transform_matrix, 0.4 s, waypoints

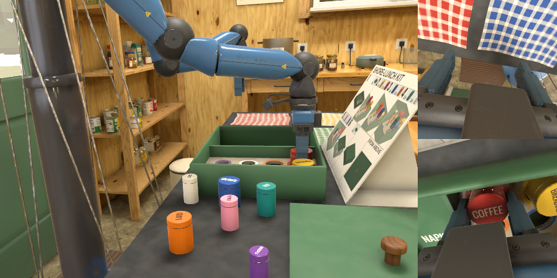R 604 -59 61, 0 0 -100, -1 -100 0, 55. L 387 468 156, 0 0 -100, 0 -100 0, 94. Base. Camera 550 -953 357, -20 94 -27, 98 19 -5
right matrix: 1.000 -0.006 -0.001 0.604 -0.006 -1.000 -0.001 -0.059 -0.001 0.001 -1.000 0.061; gripper: 0.055
left matrix: 1.000 -0.001 -0.001 0.387 -0.001 -1.000 0.000 0.468 -0.001 0.000 -1.000 0.156; gripper: 0.094
base: 0.000 0.000 0.000

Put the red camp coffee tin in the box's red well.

right matrix: 1.000 0.000 0.000 0.604 0.000 -1.000 0.000 -0.059 0.000 0.000 -1.000 0.061; gripper: 0.070
left matrix: 1.000 -0.001 0.000 0.387 -0.001 -1.000 0.000 0.468 0.000 0.000 -1.000 0.156
